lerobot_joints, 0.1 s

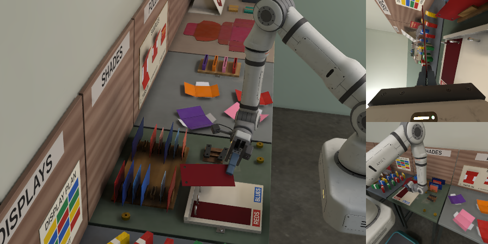R joints 27 54 126 72 73 77, 437 38 124, 15 94 -30, 19 -32 -93, 2. Torso joints 603. Base. Camera 413 1366 1067, 11 -85 -51, -99 -16 5
{"j1.pos": 26.6, "j2.pos": 53.6, "j3.pos": 126.1, "j4.pos": 72.5, "j5.pos": 72.9, "j6.pos": 76.7, "grip.pos": 2, "t1.pos": 602.7, "forward.pos": 0.0, "left.pos": 0.0, "turn_left.pos": 0.0}

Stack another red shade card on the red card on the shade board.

{"j1.pos": 26.2, "j2.pos": 57.4, "j3.pos": 131.1, "j4.pos": 79.4, "j5.pos": 74.5, "j6.pos": 74.6, "grip.pos": 0, "t1.pos": 602.7, "forward.pos": 0.1, "left.pos": 0.0, "turn_left.pos": 0.0}
